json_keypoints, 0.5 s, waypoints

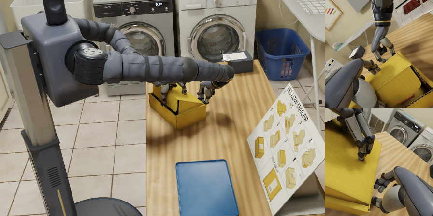R 605 -78 58, -20 3 -98, 18 98 -1, 15, tips 15 32 125, 24 62 125, 6 62 126, -10 40 66, -22 39 60. L 488 -25 108, 20 -1 -98, -98 5 -20, 83, tips 14 4 124, 23 -95 125, 6 -95 125, -10 -41 67, -21 -39 60. Base. Camera -311 -1394 1084, 40 74 -55, 86 -51 -7
{"right": {"points": [630.0, -81.6, 175.0, 602.3, -95.3, 57.7, 608.5, -60.6, 57.5], "thumb": [15.2, 31.6, 124.5], "index": [23.6, 61.8, 125.2], "middle": [6.2, 62.0, 125.6], "ring": [-9.9, 39.9, 65.9], "little": [-21.6, 39.2, 60.1]}, "left": {"points": [463.5, -23.3, 225.2, 437.3, -21.9, 97.1, 538.5, -27.1, 118.2], "thumb": [14.3, 3.6, 123.7], "index": [23.4, -94.9, 124.9], "middle": [6.2, -94.8, 125.1], "ring": [-10.3, -40.8, 66.8], "little": [-21.1, -39.2, 60.0]}, "base": [0.0, 0.0, 0.000]}

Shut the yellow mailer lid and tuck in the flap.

{"right": {"points": [630.6, -81.7, 174.5, 602.8, -95.4, 57.3, 609.1, -60.5, 57.0], "thumb": [15.3, 31.4, 124.6], "index": [23.6, 61.6, 125.3], "middle": [6.1, 62.1, 125.7], "ring": [-9.9, 39.9, 65.7], "little": [-21.3, 39.2, 59.8]}, "left": {"points": [467.4, -21.0, 218.9, 438.2, -18.8, 94.5, 525.2, -26.1, 105.0], "thumb": [15.3, -2.4, 124.7], "index": [23.4, -94.0, 125.9], "middle": [6.2, -95.2, 125.2], "ring": [-9.3, -40.7, 66.7], "little": [-20.7, -39.1, 60.0]}}
